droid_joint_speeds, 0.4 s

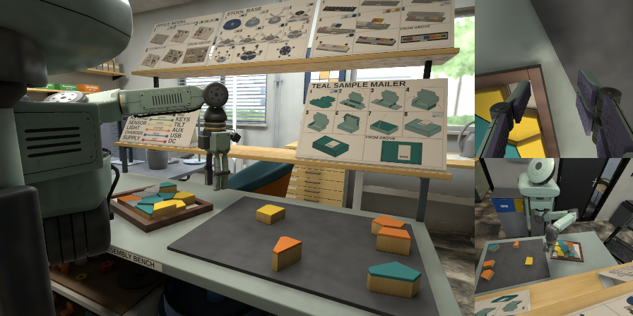R joints -61 113 75 108 63 96 -26, 658 12 101, 0 1 -100, -44 -90 -1, 51. Torso joints 582. Base. Camera 11 -396 310, 87 45 -18, 46 -89 1

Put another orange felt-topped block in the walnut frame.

[0.62, -0.07, 0.00, -0.08, 0.07, 0.06, 0.01, 0.57, 0.002, 0.000, 0.000, 0.000]
